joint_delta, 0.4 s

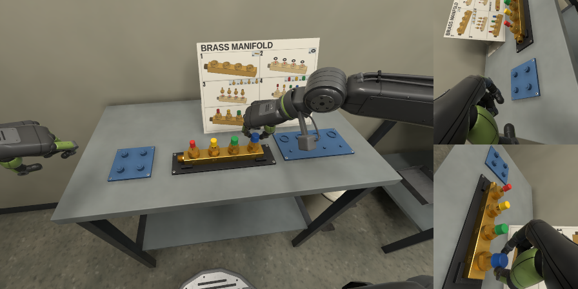R joints 112 60 -109 121 87 -44 -13, 459 -166 980, 32 -12 -94, 34 94 0, 11, tips 15 28 124, 16 62 125, 7 45 62, -10 43 56, -22 42 51. L joints 50 95 -37 128 100 -57 -32, 389 327 1021, 32 19 -93, -50 86 1, 22, tips 17 -21 106, 17 -73 107, 6 -43 74, -10 -40 66, -21 -39 60. Torso joints 379. Base. Head -7 47. Camera 100 -9 1347, 67 -8 -74, -12 -99 0

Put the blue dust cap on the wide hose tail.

R495501498501493504502489t502511498i502490497m500500500r500500500l500500500 L500500500500500500500501t500500500i500500500m500500499r500500500l500500500 B500500500 E500500
